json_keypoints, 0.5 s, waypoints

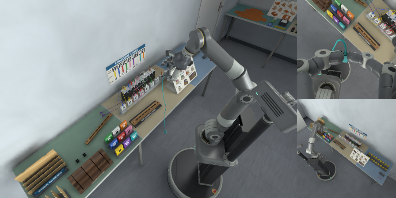R 423 -83 765, 45 3 -89, 12 -99 2, 5, tips 0 -17 159, 30 95 176, 0 11 161, -30 95 177. Base. Camera 428 674 1442, 9 -64 -76, -99 -14 0
{"arm": {"points": [369.2, -86.8, 871.8, 421.9, -70.6, 764.5, 424.8, -95.4, 765.1], "thumb": [0.0, -17.0, 158.9], "index": [30.3, 95.0, 176.3], "middle": [0.0, 11.2, 160.9], "ring": [-30.3, 95.0, 176.6]}, "base": [0.0, 0.0, 0.000]}

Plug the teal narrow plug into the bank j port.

{"arm": {"points": [369.3, -86.9, 871.9, 422.3, -73.2, 764.6, 424.6, -93.0, 765.1], "thumb": [0.0, -11.0, 155.0], "index": [30.3, 94.9, 176.4], "middle": [0.0, 2.9, 155.8], "ring": [-30.3, 94.9, 176.7]}, "base": [8.8, -0.1, -0.030]}
